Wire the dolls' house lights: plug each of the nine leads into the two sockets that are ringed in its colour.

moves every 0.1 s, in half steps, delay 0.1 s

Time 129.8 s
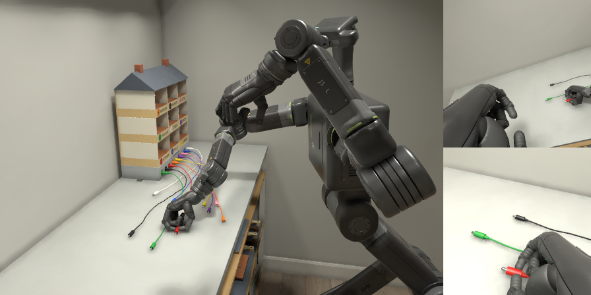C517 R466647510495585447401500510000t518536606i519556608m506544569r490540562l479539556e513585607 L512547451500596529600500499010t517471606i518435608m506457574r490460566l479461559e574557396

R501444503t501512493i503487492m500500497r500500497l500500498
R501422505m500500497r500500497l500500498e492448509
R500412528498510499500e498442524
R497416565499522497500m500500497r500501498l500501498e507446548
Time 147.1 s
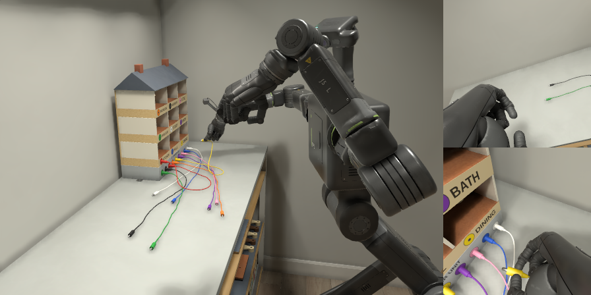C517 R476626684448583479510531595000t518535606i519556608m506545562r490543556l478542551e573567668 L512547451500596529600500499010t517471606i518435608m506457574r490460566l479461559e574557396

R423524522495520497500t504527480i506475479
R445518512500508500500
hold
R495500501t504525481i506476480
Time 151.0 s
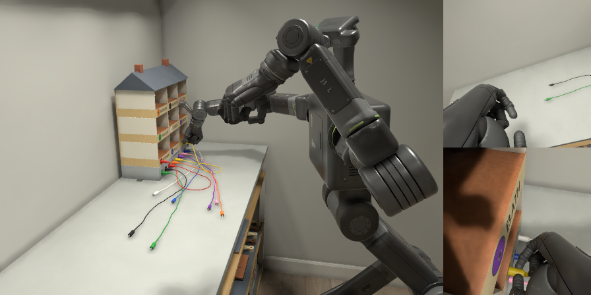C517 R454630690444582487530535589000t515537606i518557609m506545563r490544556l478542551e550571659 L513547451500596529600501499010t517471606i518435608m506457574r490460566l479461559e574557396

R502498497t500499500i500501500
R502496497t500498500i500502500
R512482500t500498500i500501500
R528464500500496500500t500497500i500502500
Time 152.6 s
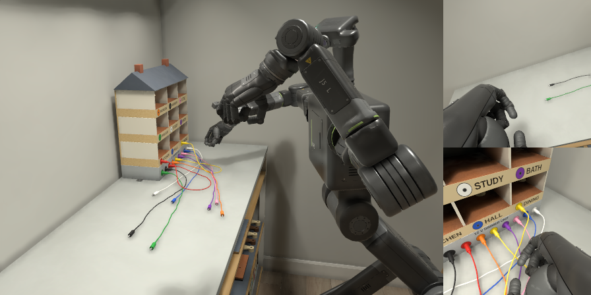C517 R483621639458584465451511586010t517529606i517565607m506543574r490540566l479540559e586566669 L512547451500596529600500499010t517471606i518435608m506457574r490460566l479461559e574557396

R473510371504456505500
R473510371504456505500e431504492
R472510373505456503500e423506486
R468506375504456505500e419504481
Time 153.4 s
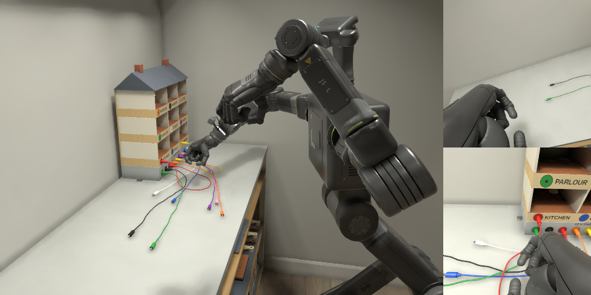C517 R470625592478585452411503546010t517529606i517565607m506543574r490540566l479540559e555570661 L512547451500596529600500499010t517471606i518435608m506457574r490460566l479461559e574557396

R436530403500462504500e412514449
R444546421500470504500e425518450
R464558447500482504500e449526461
R479558472501492503500
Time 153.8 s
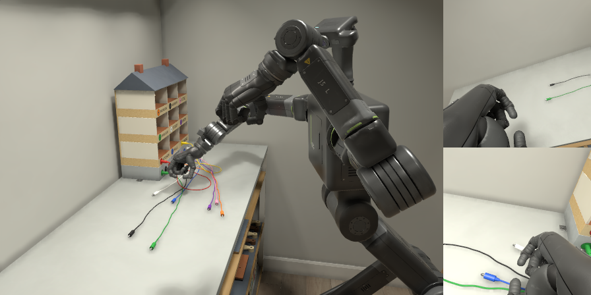C517 R459635574487585449403500525010t517529606i517565607m506543574r490540566l479540559e540574652 L512547451500596529600500499010t517471606i518435608m506457574r490460566l479461559e574557396

R495540493
R500514500499500502500
hold
hold
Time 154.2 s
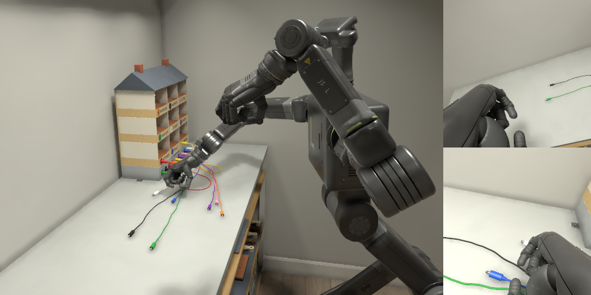C517 R459638573487585448403500525010t517529606i517565607m506543574r490540566l479540559e538577650 L512547451500596529600500499010t517471606i518435608m506457574r490460566l479461559e574557396

hold
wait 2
R501498505
hold
hold
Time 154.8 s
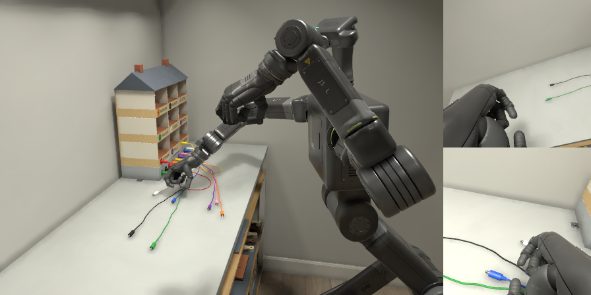C517 R459638574487585448403500525010t517529606i517565607m506543574r490540566l479540559e539577651 L512547451500596529600500499010t517471606i518435608m506457574r490460566l479461559e574557396

hold
R494512478
R490526457
R490536450501502498500
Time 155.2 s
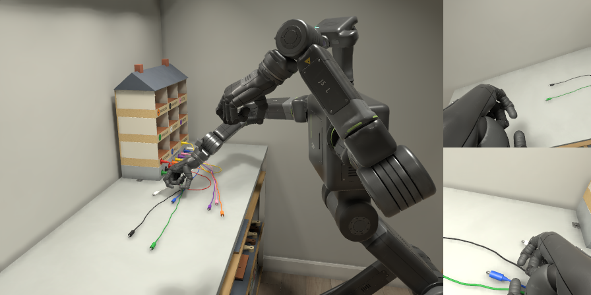C517 R457642568487585448403500525010t517529606i517565607m506543574r490540566l479540559e536579648 L512547451500596529600500499010t517471606i518435608m506457574r490460566l479461559e574557396

R491536467
R495532481
R499526495
R500514500
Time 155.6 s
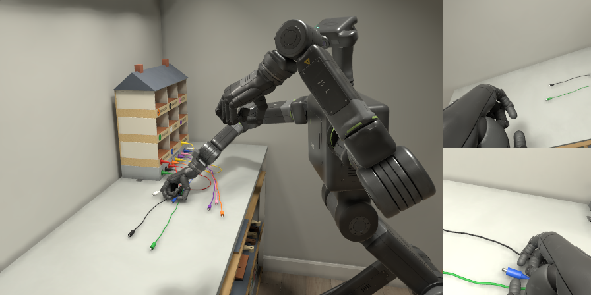C517 R456648565487585449403501526010t517529606i517565607m506543574r490540566l479540559e533584643 L512547451500596529600500499010t517471606i518435608m506457574r490460566l479461559e574557396

hold
Rt500499501
hold
hold
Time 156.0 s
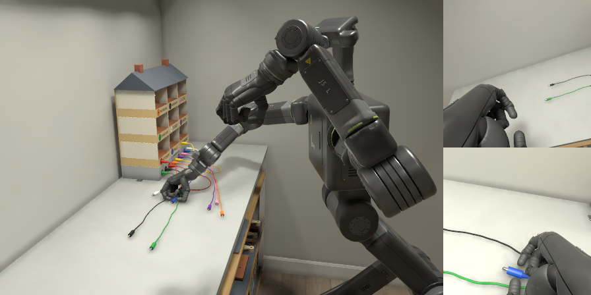C517 R456648565487585449403500526010t518529606i517565607m506543574r490540566l479540559e533584643 L512547451500596529600500499010t517471606i518435608m506457574r490460566l479461559e574557396

Rt500504501i501495500
hold
Ri501495500
Rt499503500i500495500
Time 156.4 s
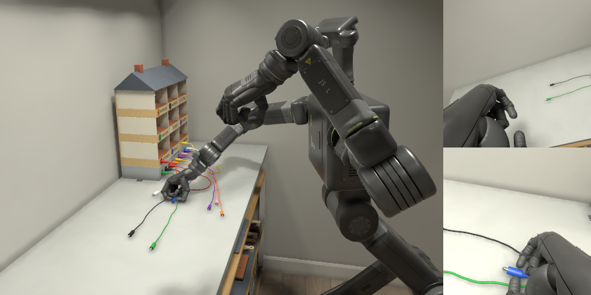C517 R456648565487585449403500526005t518532606i518561608m506543574r490540566l479540559e533584643 L512547451500596529600500499010t517471606i518435608m506457574r490460566l479461559e574557396

Ri500495500
Rt499502500i500495500
Rt499503500i500499500
Rt500509496i502491495m500500499r500500499
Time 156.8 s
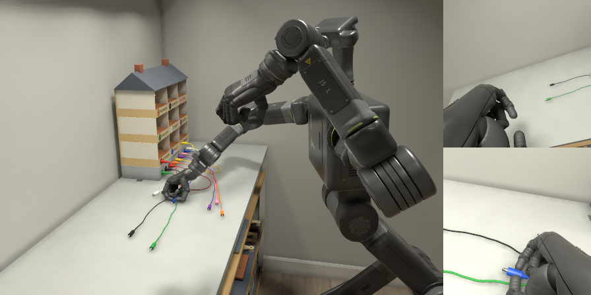C517 R456648565487585449403500526001t518534606i518557608m506543574r490540566l479540559e533584643 L512547451500596529600500499010t517471606i518435608m506457574r490460566l479461559e574557396

Rt502520488i504481487m500500497r500500497l500500498
Rt503527481i506475480
R501494503m500500497r500500497l501500497
R501476503i506474479m500500497r500500497e500480504
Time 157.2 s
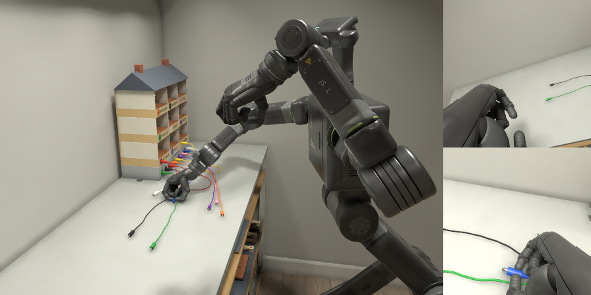C517 R456648565487585449403500526000t518535606i519556609m506544571r490540563l479540557e533584643 L512547451500596529600500499010t517471606i518435608m506457574r490460566l479461559e574557396

R501450503t503526482i506475480m500500497r500500497l501501498e499466509
R502424504t502522485i505478483m500500497r500500497l500500498e502456513
R515414522498508499500t502518489i504481487m500500497r500500497l500500498e517456526
R532412553499522497500t501513492i503485491m500500497l500500498e540456544
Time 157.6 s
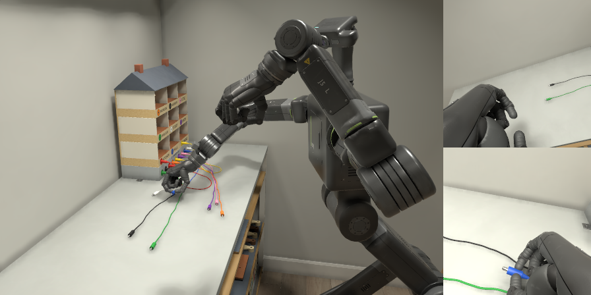C517 R457635566486585449404500527000t518536607i519556609m506544567r490540560l479540554e534577646 L512547451500596529600500499010t517471606i518435608m506457574r490460566l479461559e574557396

R552426583499534495500i503486491m500500497r500501497l500501498e560464556
R562440600497542494500t502516490i504483489m500500497l500501498e573472558
R565454611495546493500t502519488i504481486m500501498e581476556
R560466616495548493500t503521486i505479484r500501499l500501499e584480551
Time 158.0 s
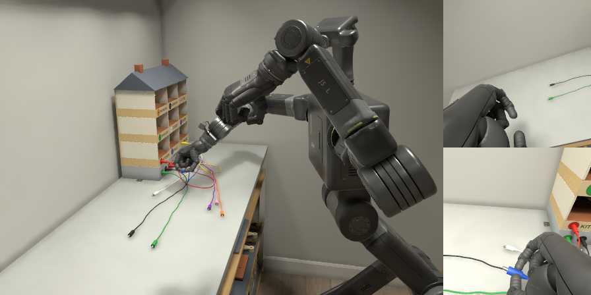C517 R469621587474585453417505556000t518536607i519556609m506544563r490541557l478541551e547571658 L512547451500596529600500499010t517471606i518435608m506457574r490460566l479461559e574557396

R553476621495550493500t503524483i506477481m500501499
R545488625495550493500t503526481i506475479r500502499
R538498630495550493500t504527480i507474478
R532504629495550493500
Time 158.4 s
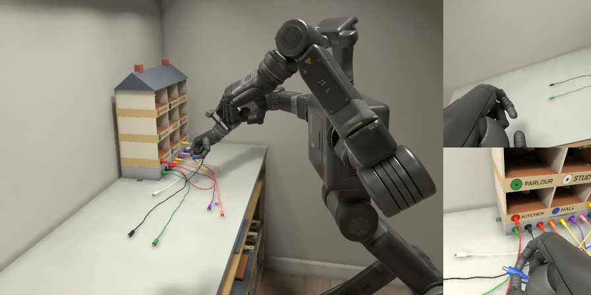C517 R477619613463584461441511580000t518536607i518556609m506545562r490543556l478542551e564568665 L512547451500596529600500499010t517471606i518435608m506457574r490460566l479461559e574557396

R525510630494552494500t503523483i506477481r499501499
R518512628492552493500t502520487i505480485m500501498r499501498l500501499
R505514620490554494500t502515490i504483489
R485514602488556493500t501513492i503486491m500500499
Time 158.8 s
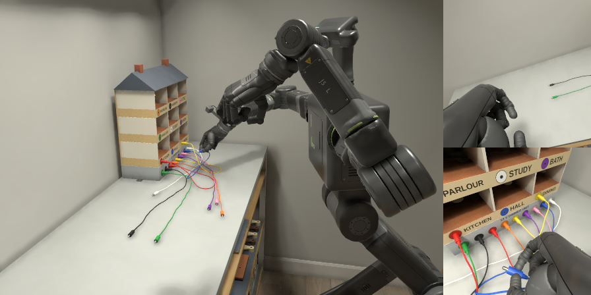C517 R480621635455584469470518594000t518536607i518556609m506546561r490543555l478543550e575568668 L512547451500596529600500499010t517471606i518435608m506457574r490460566l479461559e574557396

R460516581485556494500m500500501r500500501e461500491
R439518562482556494500t501515491i503485490l501499501e429498482
R424520548482554494500t502517489i504482487
R414524541484546495500t502520487i504480485m500499501
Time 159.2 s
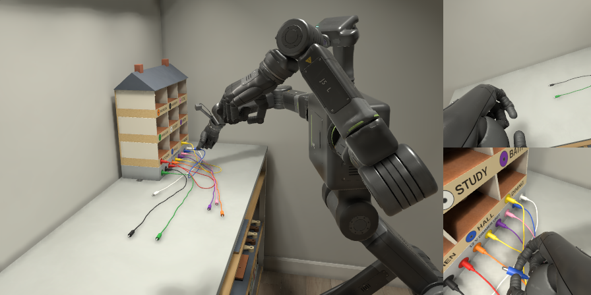C517 R467626650448583479511531594000t518536607i519556609m506546562r490543556l478542551e564568665 L512547451500596529600500499010t517471606i518435608m506457574r490460566l479461559e574557396

R415524532489532496500t503522484i505478482
R427524523494516499500t503525482i506476480
R448518514500506500500t504527479i507474477
R477508508502502501500
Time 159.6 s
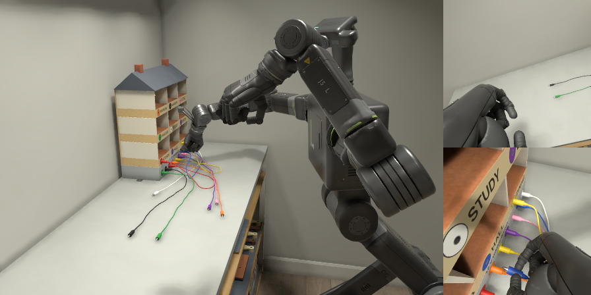C517 R454631655447583482522534591000t518536607i518556609m506545562r490543556l478542551e550571659 L512547451500596529600500499010t517471606i518435608m506457574r490460566l479461559e574557396

Rt503525481i506475479
Rt502521485i505478483m500501499r500501499l500500499
Rt502517489i504481487m500501498r500501498l500501499
Rt501513492i503485490
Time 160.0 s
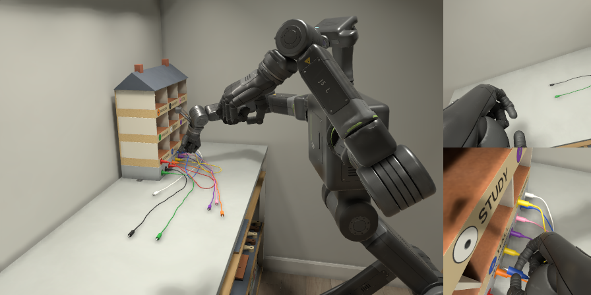C517 R454630655447583482522534591000t518536607i519556609m506546561r490544555l478543550e549571658 L512547451500596529600500499010t517471606i518435608m506457574r490460566l479461559e574557396

Ri503486490m500500501r499500500
R501498498r500500501l500499501
hold
R501498498
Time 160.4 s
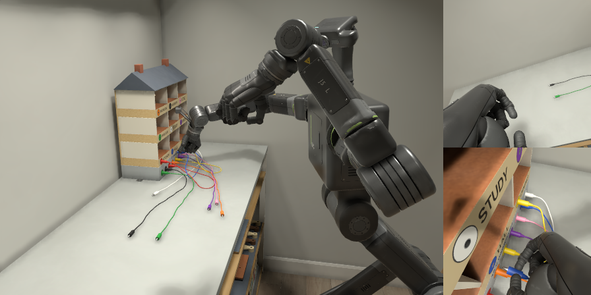C517 R454630655447583482522534591000t518535607i518556609m506546562r490544555l477542551e549571658 L512547451500596529600500499010t517471606i518435608m506457574r490460566l479461559e574557396

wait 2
R492500502499496497500
R485500503499494495500
R479500504
R482498503
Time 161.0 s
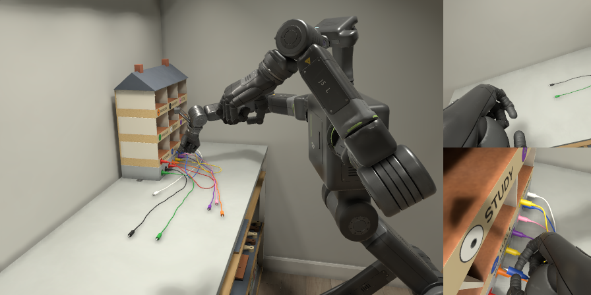C517 R451631655449584480521534592000t518535607i518556609m506546562r490544555l477542551e547571657 L512547451500596529600500499010t517471606i518435608m506457574r490460566l479461559e574557396

R486498504
R489498503
hold
Rt502515491i504485490r500499500l501500500
